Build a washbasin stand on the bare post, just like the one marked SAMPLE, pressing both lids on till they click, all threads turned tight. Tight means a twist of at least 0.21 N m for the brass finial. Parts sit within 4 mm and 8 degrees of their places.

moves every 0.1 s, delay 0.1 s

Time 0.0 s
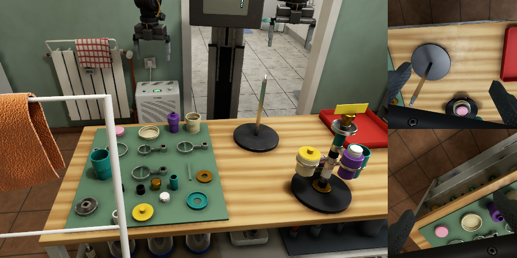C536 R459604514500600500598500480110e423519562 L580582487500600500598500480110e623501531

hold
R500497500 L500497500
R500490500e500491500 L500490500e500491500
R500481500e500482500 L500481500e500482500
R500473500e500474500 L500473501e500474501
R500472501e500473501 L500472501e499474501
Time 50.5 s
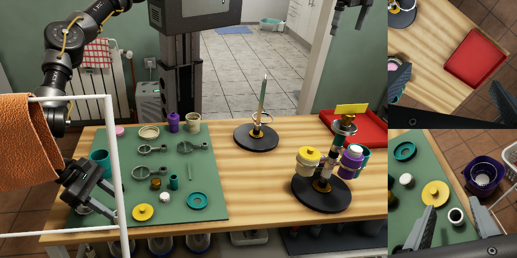C536 R450646367570570487481500402047e412564438 L621567478500600500587500549110e625485539

R500518501
R501524501500500501500
R500522500
R500517500
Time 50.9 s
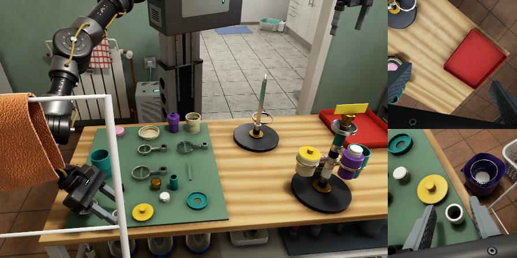C536 R451652367569571487481500402047e415569438 L621567478500600500587500549110e625485539

R500511500
R500506500
R500502500
hold
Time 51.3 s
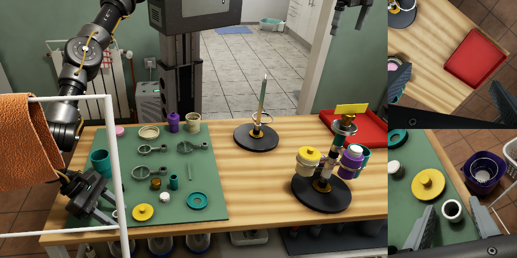C536 R450656367569571487481500402047e421575438 L621567478500600500587500549110e625485539

R500499500500500500460
R500500500500500500460
R500500500500500500460
R500500500500500500471
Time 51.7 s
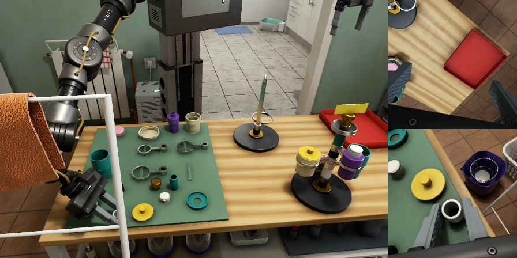C536 R451656367569571487481500402024e421575438 L621567478500600500587500549110e625485539

hold
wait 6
R499500501
hold
hold
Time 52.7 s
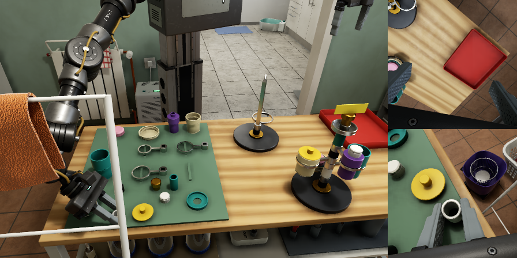C536 R450656367569571487481500402023e421575438 L621567478500600500587500549110e625485539

hold
R501490500
R503479502
R510469509
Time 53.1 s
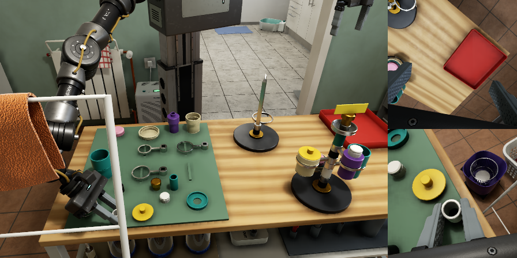C536 R451654367569571487481500402023e420574438 L621567478500600500587500549110e625485539

R518467519
R527465528
R534464534
R538466538
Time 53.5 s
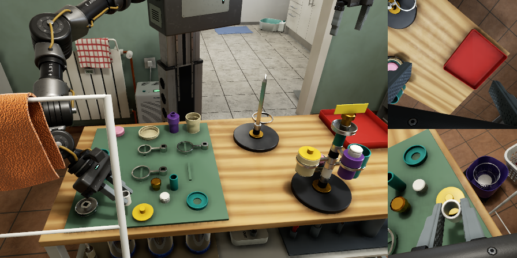C536 R456644372569571486481500402023e403560440 L621567478500600500587500549110e625485539

R540467538
R540469538
R540470539
R540471540
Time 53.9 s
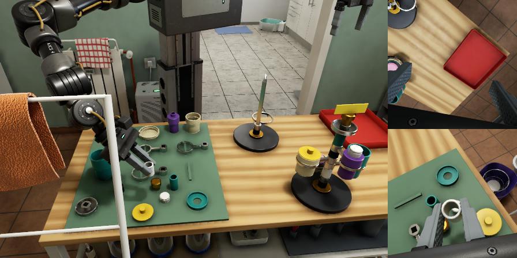C536 R473630389569571487481500402023e393552445 L621567478500600500587500549110e625485539

R541471540
R540473539
R542473540
R541474540
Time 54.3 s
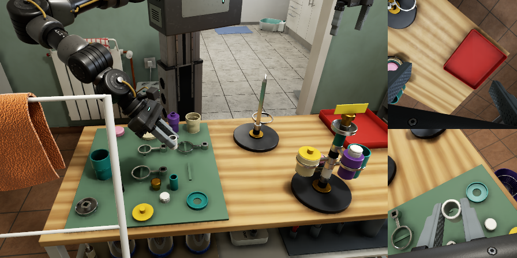C536 R488619404569571487481500402023e391550446 L621567478500600500587500549110e625485539

R541474540500500500500
R541475539
R541475540
R542476540e531492481
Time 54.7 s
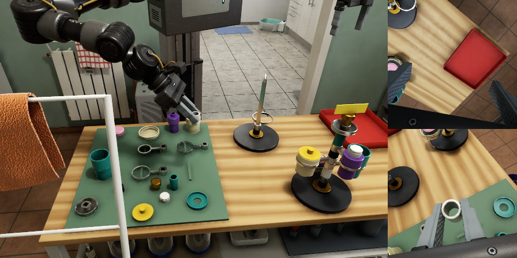C536 R504609419569571486481500402023e395548443 L621567478500600500587500549110e625485539

R542475540
R542476541
R542477541
R543478541
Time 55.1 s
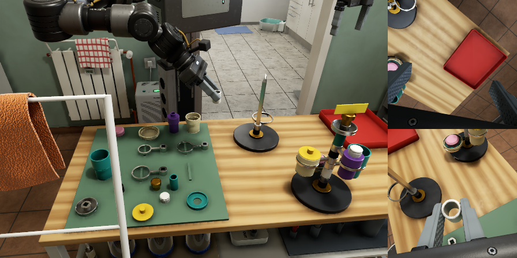C536 R520600434569571486481500402023e408545435 L621567478500600500587500549110e625486539

R543478541
R542480541e568473486
R542481541e573470490
R538485537
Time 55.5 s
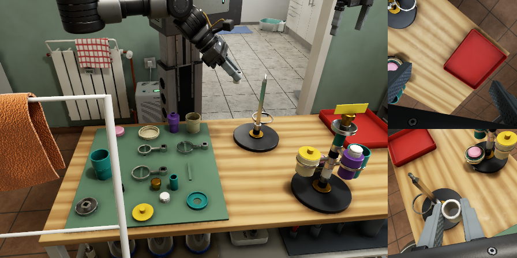C536 R536592450569571487481500402023e432539428 L621567478500600500587500549110e625485539

R533488533
R525494525
R517500517
R508502509
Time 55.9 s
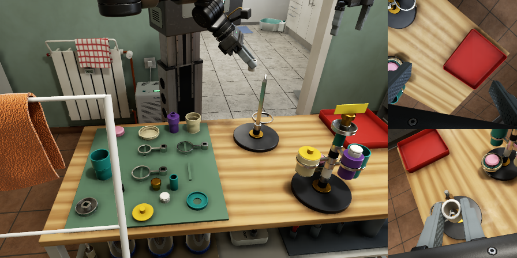C536 R548588462569571487481500402023e455530428 L621567478500600500587500549110e625486540

R503501503
hold
hold
hold
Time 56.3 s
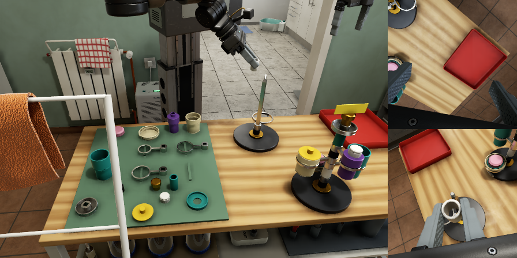C536 R550589463569571487481500402023e460530428 L621567478500600500587500549110e625486539

R506500499
R513500497
R518501497
R518502497
R516503497
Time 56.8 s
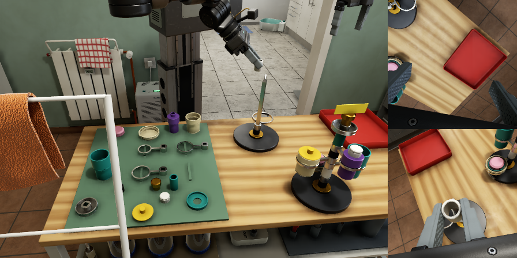C536 R554589462569571487481500402023e462531428 L621567478500600500587500549110e625486540

R513505497
R508509498
R503514499
R500518500
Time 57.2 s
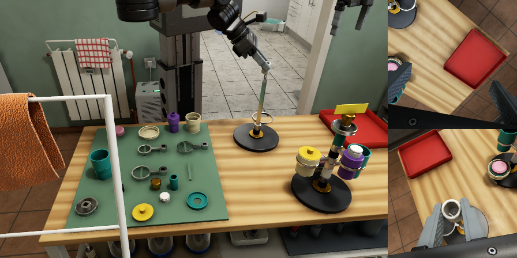C536 R559591461569571487481500402023e466533429 L621567478500600500587500549110e625486540

R500520500
R500522500
R499524500
R499529500e494526500
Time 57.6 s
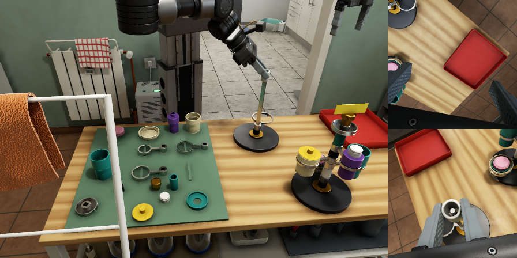C536 R559598461569571487481500402023e465541429 L621567478500600500587500549110e625486540

R499536500e493532502
R499544500
R499549500
R500550500
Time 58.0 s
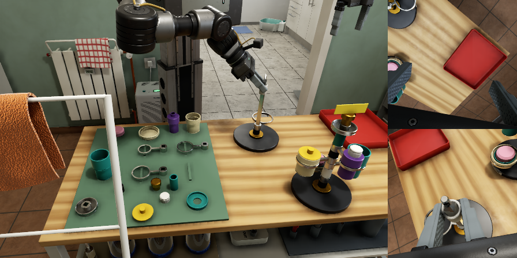C536 R559612461569571487481500402023e463553429 L621567478500600500587500549110e625486539

R499549500
R499544501
R499537500
R499529500e493520507
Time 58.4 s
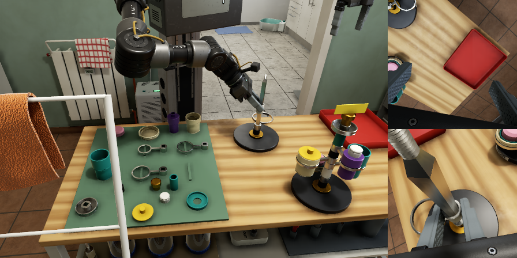C536 R559630461569571487481500402023e459570433 L621567478500600500587500549110e625486540

R500521500
R500515500
R499511501
R499507501
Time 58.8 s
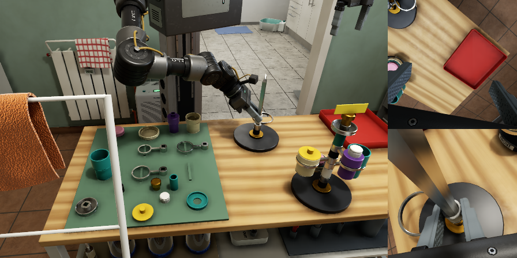C536 R559639461569571487481500402023e457576435 L621567478500600500587500549110e625486539

hold
hold
R500501500500500500513
hold
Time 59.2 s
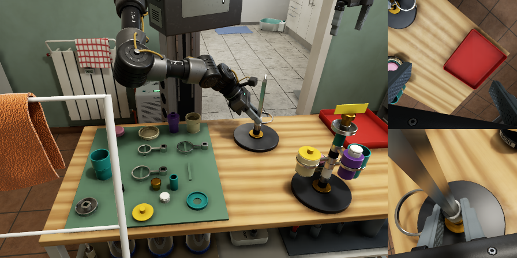C536 R559641461569571486481500402023e456578436 L621567478500600500587500549110e625486539

hold
hold
R498498501
R490496502
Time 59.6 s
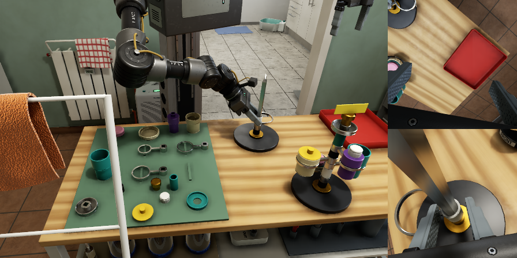C536 R559641461569571486481500402036e456578436 L621567478500600500587500549110e625486539

R481493504
R474491504
R470490504
R465489499500501500500
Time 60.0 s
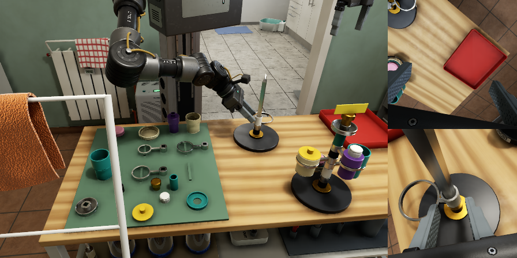C536 R552639462569571486481500402036e451577435 L621567478500600500587500549110e625486539

R460489493
R454492484500502500500
R450496476500502500511e441486504
R447500470500503500500e437485508
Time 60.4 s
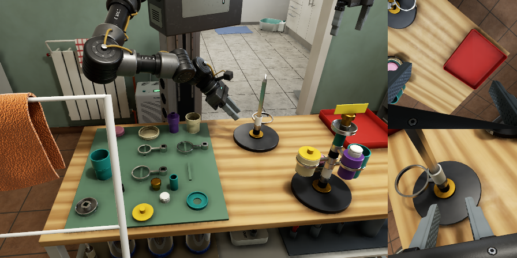C536 R536635459569571485479500402036e436574434 L621567478500600500587500549110e625486539

R448502467500503500500e439484512
R449506466500503500500e442485515
R451507464500503500500
R452509463
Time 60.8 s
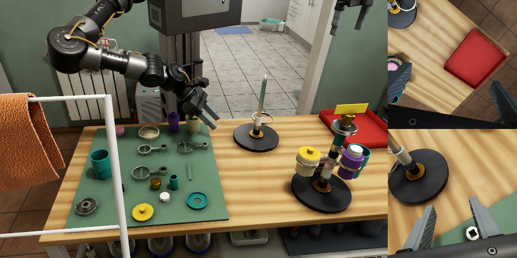C536 R516636446568571482475500403047e412568438 L621567478500600500587500549110e625485539

R452509462500502500500
R453511461500503500500
R454512461500503500500
R455513461500503500500
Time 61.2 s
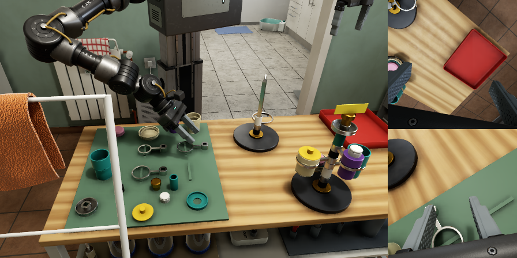C536 R498640432568571480472500404047e396562446 L621567478500600500587500549110e625486539

R457513462500503500500
R461514466
R467515471500502500500
R475514477
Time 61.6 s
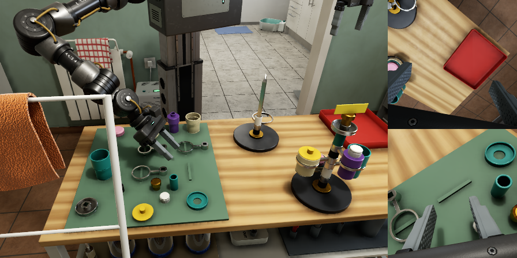C536 R482645418567571478469500405047e388560451 L621567478500600500587500549110e625485539

R484512484
R491508492500501500500
hold
hold
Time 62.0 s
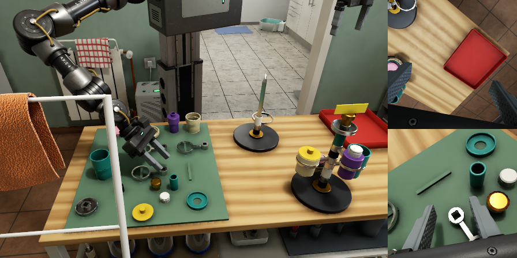C536 R476649412567571478468500405047e387560452 L621567478500600500587500549110e625485539

hold
R501507500e505501496
R501515500499499500500
R501520500
R500519500
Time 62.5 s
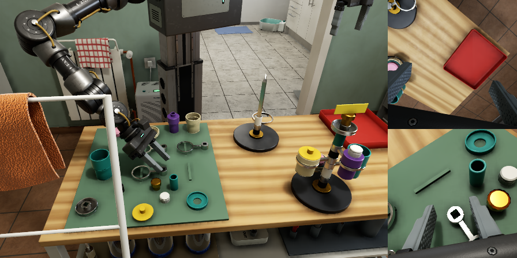C536 R476652412567571477468500405047e388561451 L621567478500600500587500549110e625486539

R500515500
R500510500
hold
R500501500
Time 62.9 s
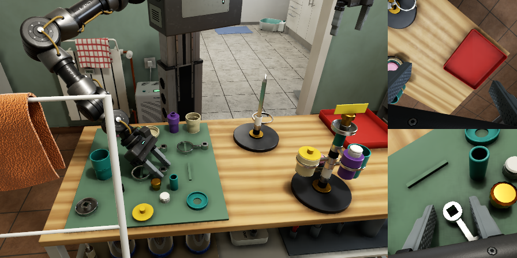C536 R476658412567571477468500405047e390565450 L621567478500600500587500549110e625486539

hold
R500500500500500500460
R500500500500500500460
R500500500500500500460
R500500501500500500460
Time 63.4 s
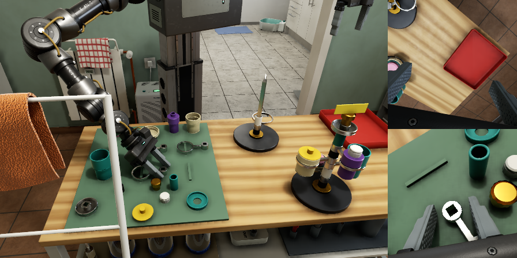C536 R476658412567571477468499405038e391565450 L621567478500600500587500549110e625486539

R500500500500500500469
hold
hold
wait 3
R500490500500501500500
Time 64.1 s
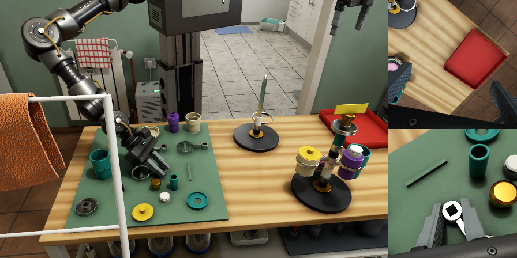C536 R476658412567571477468500405025e391565450 L621567478500600500587500549110e625486539

R500481500500503500500
R500472499500509500500
R500469499500514500500
R501465498500518500500
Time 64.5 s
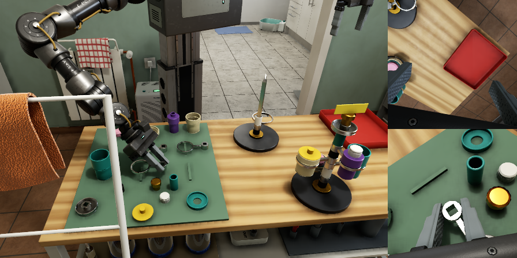C536 R476651412565571473462500408025e388562451 L621567478500600500587500549110e625486539

R503463498500519500500
R505463499500520500500
R507464501500520500500
R510468502500519500500
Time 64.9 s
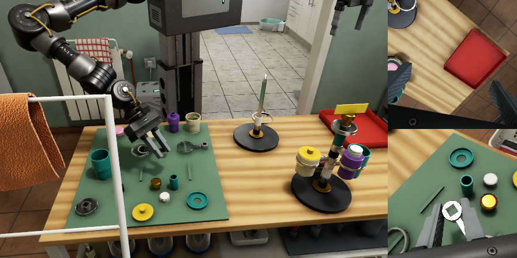C536 R477637411556571457439500420025e384557453 L621567478500600500587500549110e625486539

R512475504500517500500
R515485504500514500500
R514496504500512500500
R513508504500512500500
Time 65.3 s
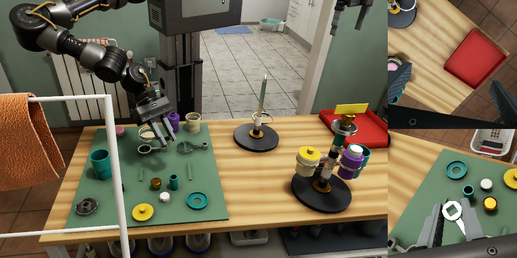C536 R482629413546571446424500435025e387556450 L621567478500600500587500549110e625486539

R510517504500512500500e524516488
R506522503500513500500e523516489
R502522501500512500500e520516493
R500518501500510500500
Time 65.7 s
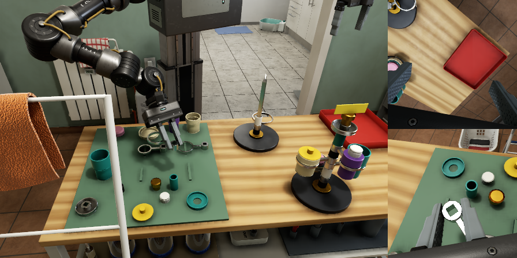C536 R485634414538571440415500447025e395561445 L621567478500600500587500549110e625485539

R499514500500508501500
hold
R500503500
hold
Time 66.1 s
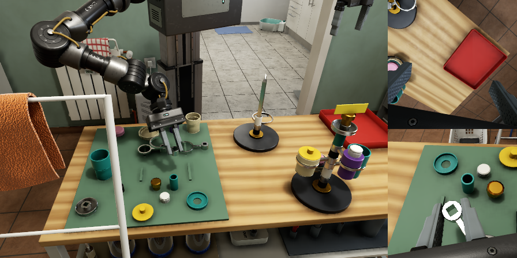C536 R485640414530571436410500457025e400566444 L621567478500600500587500549110e625485539

hold
hold
B500500505
B500500518
L501500501 B500500536
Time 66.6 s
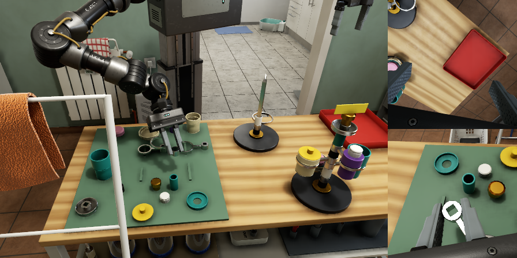C536 R486640414531571437410500456025e400566444 L622567479500600500587500549110e625485540

R502499501 B500500553
R503499501 L503501503 B500500562
R503499501 B500500564
B500500559
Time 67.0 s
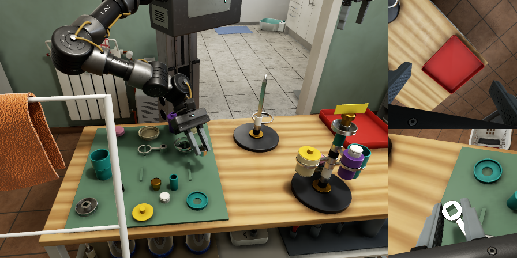C536 R507640414539571441417500445025e418566432 L632567496500600500580500560110e628485558

B500500548
B500500530
R498500499
R497500499 L499499497
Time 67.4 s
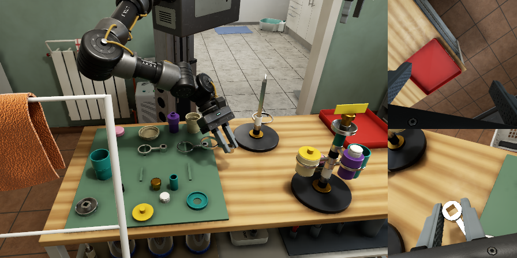C536 R529640417547571447426499433025e439566423 L642567517500600500570500571110e628486577

hold
hold
L500500501
hold
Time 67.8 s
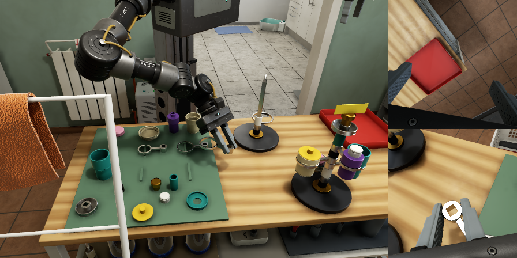C536 R528640417547571447425500433025e438566423 L641567516500600500571500571110e628485576

hold
hold
R500491500500499500500
R500482500500497500500
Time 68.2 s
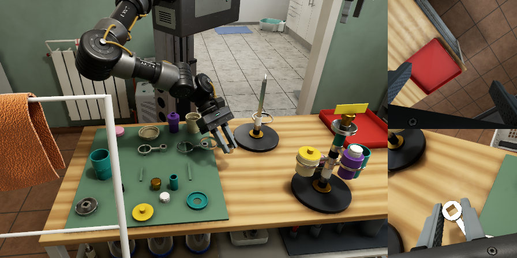C536 R528640417547571447425499433025e438566423 L641567516500600500571500571110e628485576

R502473501500493500500
R503470504500488500500
R505466505500484500500
R507464508500482500500
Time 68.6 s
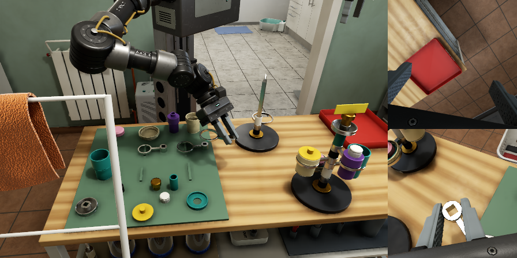C536 R529630418552571453433499425025e435560422 L641567516500600500571500571110e628485576

R512465510500481500500
R515470513500482500500
R519479516501484501500
R520489517501486500500
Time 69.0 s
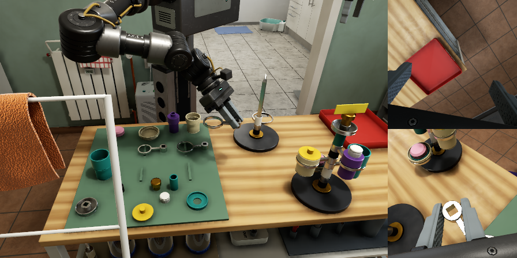C536 R534617422562571466453499412025e432553421 L641567516500600500571500571110e628485576

R521501518500486500500
R520511517500486500500e513508498
R516517514500486500500e510509499
R511520511500487500500
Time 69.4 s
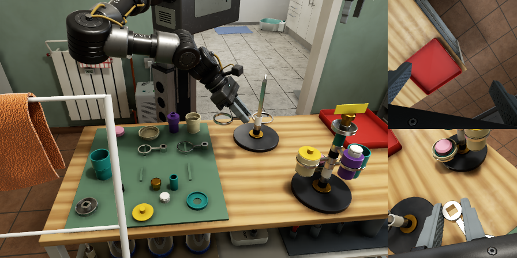C536 R542618429567571479470500405025e436553420 L641567516500600500571500571110e628485576

R506518507500490499500
R503514504500493499500
R501507502500496500500
hold
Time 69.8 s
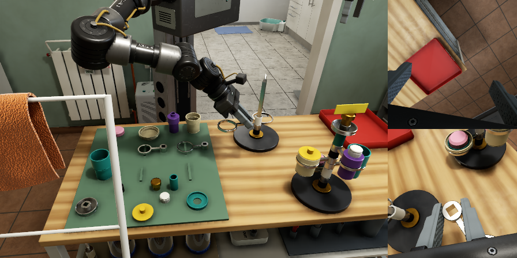C536 R544625431569571487482500402025e437557420 L641567516500600500571500571110e628486576

hold
R500500500
hold
B500500495
B500500482
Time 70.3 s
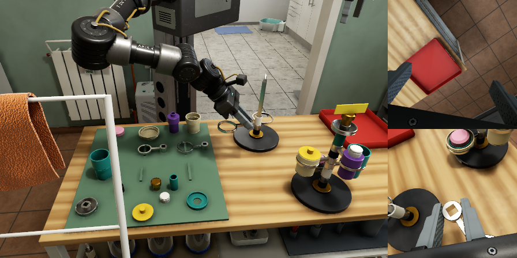C536 R544625431569571488483499401025e437557420 L641567516500600500571500571110e628486576

R499500500 B500500464
R497500499 L498500498 B500500448
L497499497 B500500437
R497500499 B500500435
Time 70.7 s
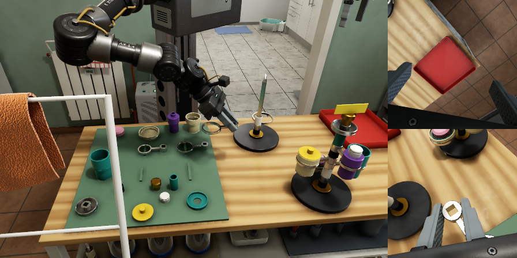C536 R528625426567571480472499404025e424557426 L635567500500600500578500562110e628486564

B500500441
B500500454
B500500471
R503499501500500500500 L503501502
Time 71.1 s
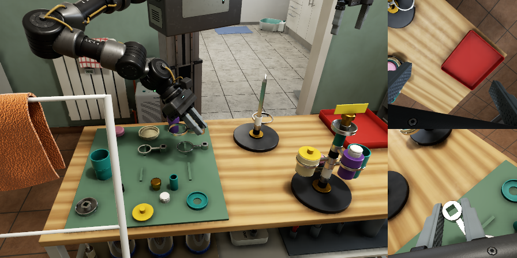C536 R506625423564571470458500409025e401557440 L622567480500600500586500550110e625485542

L503501502
hold
R501500500
hold
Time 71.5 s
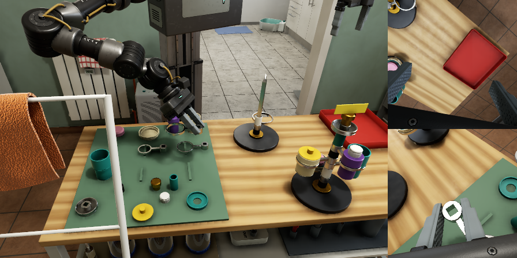C536 R504625423563571469457500410025e399557442 L622567478500600500587500549110e625486539

L499499500
hold
hold
R500491500
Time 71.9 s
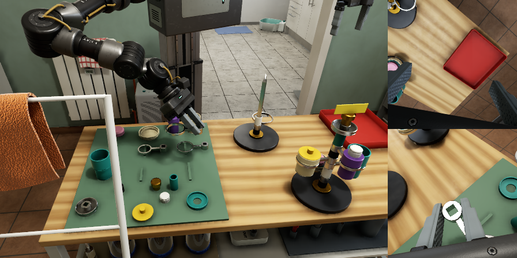C536 R504625423563571469457500410025e399557442 L621567478500600500587500549110e625486540

R500483500
R500483500
hold
hold
